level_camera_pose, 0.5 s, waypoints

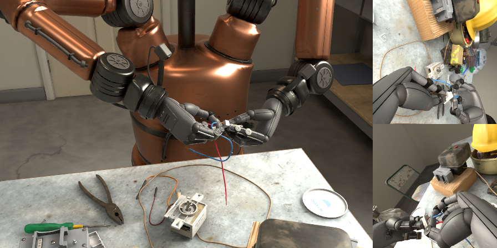R 62 364 601, 89 33 32, 24 26 -93, 0, tips 15 32 90, 17 43 91, 6 38 53, -8 36 46. L 82 372 613, -95 -16 -26, -2 -80 59, 0, tips 13 -35 105, 19 -42 105, 6 -44 105, -8 -36 47. Camera 519, 0 51 86, 100 0 0
R515591400589533532524526407000t500500500i500500500m500500500r500500500 L520593403405484474498420559000t500500500i500500500m500500500r500500500

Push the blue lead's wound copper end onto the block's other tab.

Rt501509495i501492494r500499501 L520593403405484475498420560000t505489496m499507496
